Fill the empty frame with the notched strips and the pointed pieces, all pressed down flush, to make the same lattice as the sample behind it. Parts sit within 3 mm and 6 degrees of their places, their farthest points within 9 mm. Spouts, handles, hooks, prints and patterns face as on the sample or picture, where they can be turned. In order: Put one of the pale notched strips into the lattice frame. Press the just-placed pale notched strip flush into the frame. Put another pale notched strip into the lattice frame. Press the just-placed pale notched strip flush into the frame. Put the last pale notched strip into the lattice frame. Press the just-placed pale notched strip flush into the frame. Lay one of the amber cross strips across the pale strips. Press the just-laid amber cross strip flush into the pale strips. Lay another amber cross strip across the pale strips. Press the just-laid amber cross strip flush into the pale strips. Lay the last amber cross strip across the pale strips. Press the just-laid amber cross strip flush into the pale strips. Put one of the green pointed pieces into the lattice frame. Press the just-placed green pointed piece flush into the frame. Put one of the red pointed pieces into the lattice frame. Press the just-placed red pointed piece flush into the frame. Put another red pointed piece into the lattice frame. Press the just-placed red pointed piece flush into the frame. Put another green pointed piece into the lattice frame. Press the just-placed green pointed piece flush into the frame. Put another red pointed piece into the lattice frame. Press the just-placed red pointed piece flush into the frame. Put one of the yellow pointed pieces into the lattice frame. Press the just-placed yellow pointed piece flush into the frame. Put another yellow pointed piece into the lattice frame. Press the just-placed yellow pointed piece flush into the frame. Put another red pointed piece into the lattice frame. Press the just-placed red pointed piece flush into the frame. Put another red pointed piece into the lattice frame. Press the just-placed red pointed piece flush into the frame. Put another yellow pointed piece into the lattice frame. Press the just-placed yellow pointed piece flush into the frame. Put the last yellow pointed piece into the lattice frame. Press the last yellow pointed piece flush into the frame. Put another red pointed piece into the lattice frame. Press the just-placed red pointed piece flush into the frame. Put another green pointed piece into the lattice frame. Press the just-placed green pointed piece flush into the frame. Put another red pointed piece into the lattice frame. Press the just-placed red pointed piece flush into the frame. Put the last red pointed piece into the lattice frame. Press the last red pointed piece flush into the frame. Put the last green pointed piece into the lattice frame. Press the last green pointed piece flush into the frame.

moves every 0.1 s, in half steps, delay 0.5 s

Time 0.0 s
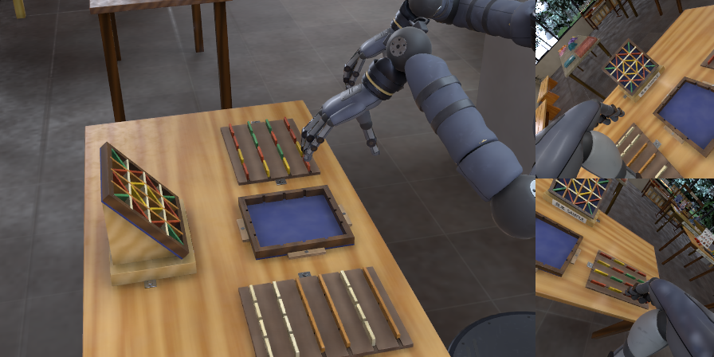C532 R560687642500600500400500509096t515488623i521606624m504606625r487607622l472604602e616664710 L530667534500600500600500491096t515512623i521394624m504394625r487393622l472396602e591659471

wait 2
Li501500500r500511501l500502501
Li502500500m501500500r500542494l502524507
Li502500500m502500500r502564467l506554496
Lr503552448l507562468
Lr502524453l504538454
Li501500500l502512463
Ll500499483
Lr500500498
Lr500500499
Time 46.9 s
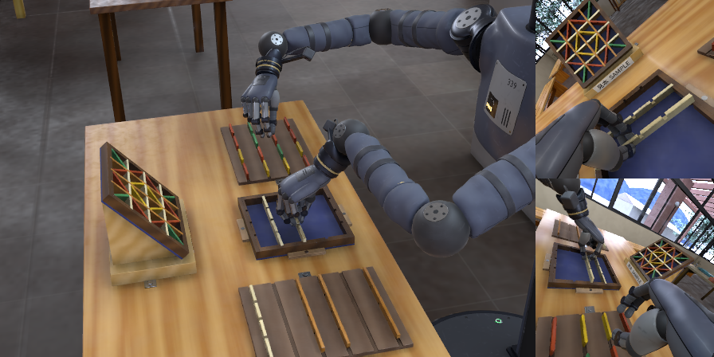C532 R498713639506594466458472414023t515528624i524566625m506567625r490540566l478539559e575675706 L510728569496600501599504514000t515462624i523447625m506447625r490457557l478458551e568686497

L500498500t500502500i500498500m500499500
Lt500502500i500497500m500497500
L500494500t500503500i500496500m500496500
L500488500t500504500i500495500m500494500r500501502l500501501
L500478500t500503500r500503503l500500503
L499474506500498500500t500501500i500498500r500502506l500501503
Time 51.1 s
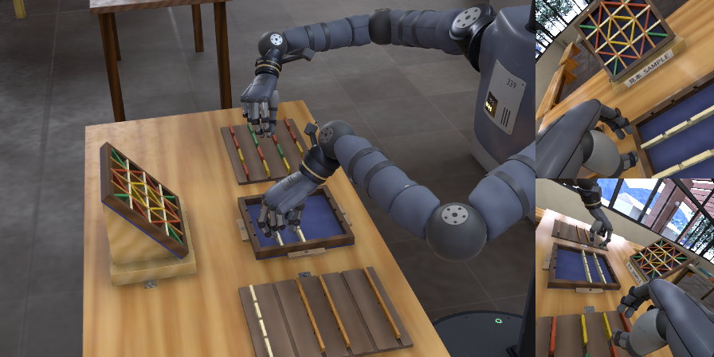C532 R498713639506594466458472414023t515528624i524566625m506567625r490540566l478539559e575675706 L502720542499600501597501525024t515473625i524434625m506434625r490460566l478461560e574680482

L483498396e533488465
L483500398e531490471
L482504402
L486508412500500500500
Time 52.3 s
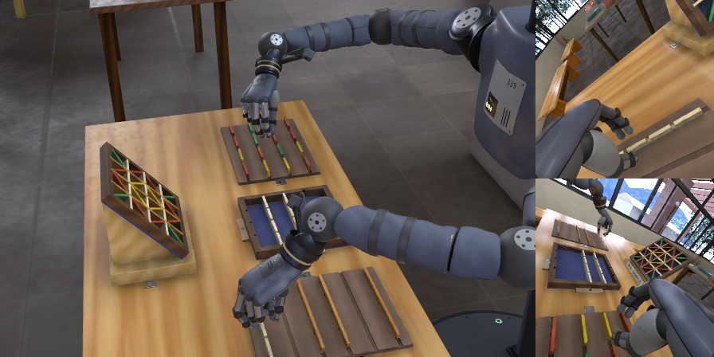C532 R497713639506594467458472414023t515528624i524566625m506567625r490540566l478539559e575675706 L493725488500600500597500524024t515473625i524434625m506434625r490460566l478461560e591677463

L498530502t500493500i500506500m500505500
L500522502t500494500i500506500m500505500
L500512502t500495500i500506500m500505500
Lt500495500i500506500m500505500
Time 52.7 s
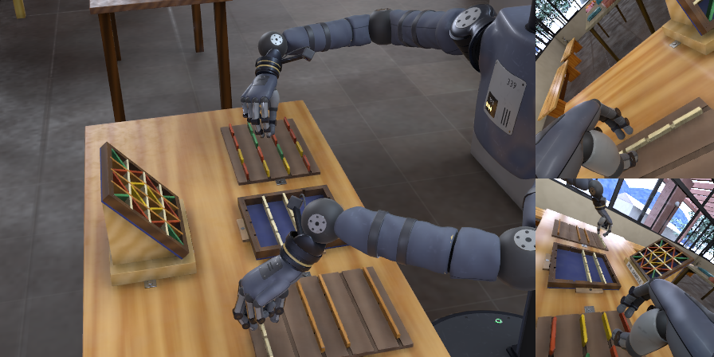C532 R498713639506594466458472414023t515528624i524566625m506567625r490540566l478539559e575675706 L493725489500600500597500524024t515473625i524434625m506434625r490460566l478461560e591677463

Lt500493500i500506500m500505500
Lt500493499i499506500m500505500
Lt500497499i499501499m500503500
Lt501491497i499504498m500502498r500500499
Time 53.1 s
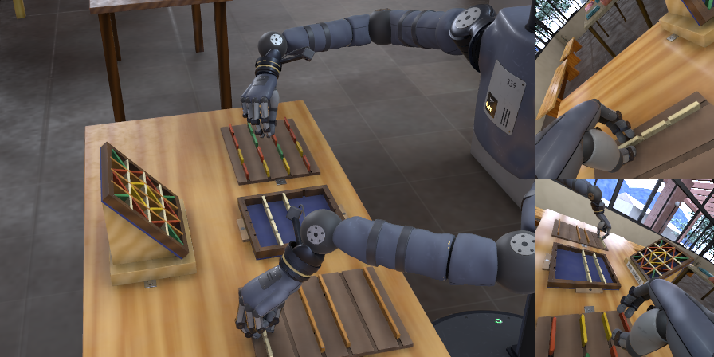C532 R498713639506594466458472414023t515528624i524566625m506567625r490540566l478539559e575675706 L492730489500600500597500524009t515465625i524441626m506440625r490460566l478461560e591679464

Lt501487496i499505498m500503498r500500497l501500497
Lt501488496
L500502500r500500497
L500490500i498506498m499504498r500500497l501500497
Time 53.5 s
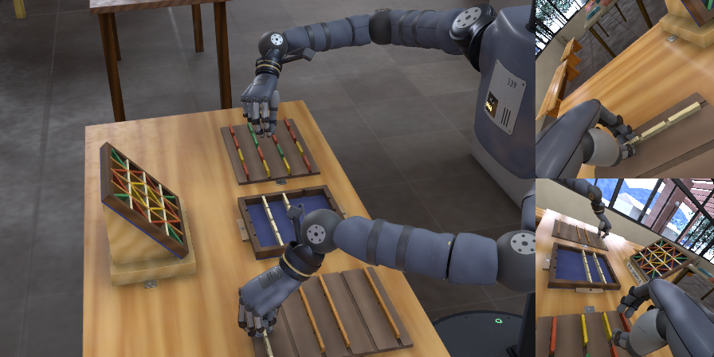C532 R498713639506594466458472414023t515528624i524566625m506567625r490540566l478539559e575675706 L492730489499600500597500524003t515463626i524446627m506445626r490460566l478461560e591679464

L502472502
L505448510r500500497
L510434527r500500497l500499498e494474495
L519450554e492478499
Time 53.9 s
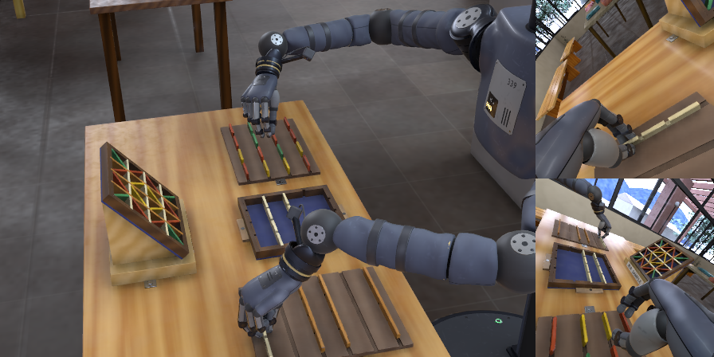C532 R498713639506594466458472414023t515528624i524566625m506567625r490540566l478539559e575675706 L492730489500600500597500524002t515462625i525446626m507444626r490460563l479461557e591679464

L529476579500502500500
L534492591r499499499l500499499
L534498593
L534498593500500502500
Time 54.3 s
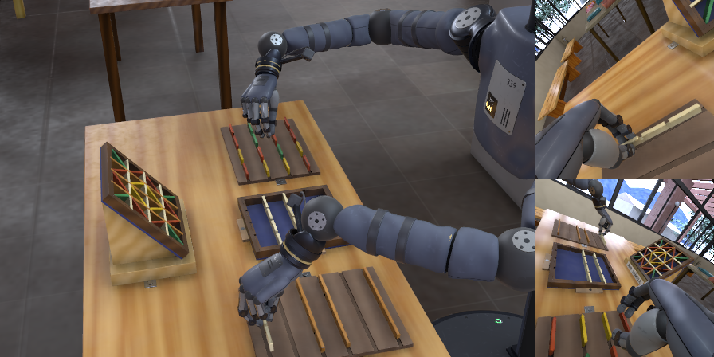C532 R498713639507594467458472414023t515528624i524566625m506567625r490540566l478539559e575675706 L493722491500600500597500524002t514462625i524446626m506444626r491460560l480461555e591677463

L534498593r500498499
L534498593500502500500e469506529
L534498593500502500500e465504535
L534498591e464508541
